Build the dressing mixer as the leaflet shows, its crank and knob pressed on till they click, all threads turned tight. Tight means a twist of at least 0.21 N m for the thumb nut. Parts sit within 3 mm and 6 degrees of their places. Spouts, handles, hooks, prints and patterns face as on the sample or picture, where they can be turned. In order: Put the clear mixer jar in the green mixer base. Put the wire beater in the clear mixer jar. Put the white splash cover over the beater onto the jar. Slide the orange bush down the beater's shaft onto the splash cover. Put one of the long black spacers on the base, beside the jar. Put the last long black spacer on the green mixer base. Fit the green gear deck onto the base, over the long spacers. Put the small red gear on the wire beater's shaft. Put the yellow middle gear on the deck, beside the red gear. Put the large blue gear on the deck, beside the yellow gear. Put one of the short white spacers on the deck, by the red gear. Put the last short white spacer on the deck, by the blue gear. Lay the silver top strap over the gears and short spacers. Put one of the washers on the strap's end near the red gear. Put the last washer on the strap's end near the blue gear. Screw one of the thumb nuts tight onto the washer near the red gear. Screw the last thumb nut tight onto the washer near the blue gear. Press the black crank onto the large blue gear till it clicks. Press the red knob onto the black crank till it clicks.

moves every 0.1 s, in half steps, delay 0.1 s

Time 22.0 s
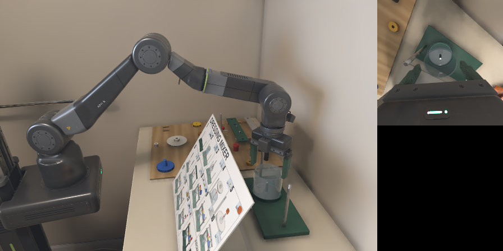C526 R553631431500600500568500427100e469541450

R482422558
R476440577
R474458589500500500460
R473468595500500502460
R473476597500500500460
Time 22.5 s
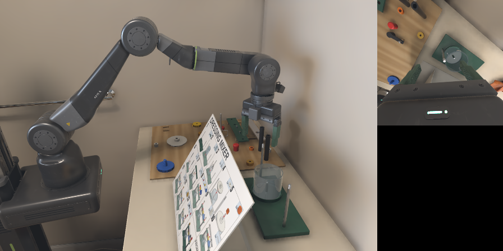C526 R548615450500600500568500427100e460531459

R471486598
R471494598
R471502598502500502460
R471508598502500500462
R471512598500498500500
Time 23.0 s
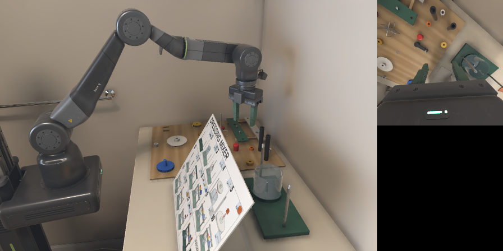C526 R541613478500600500568500427060e453526471

R471514596
R473516597
R471514596
R471514596
R471514596
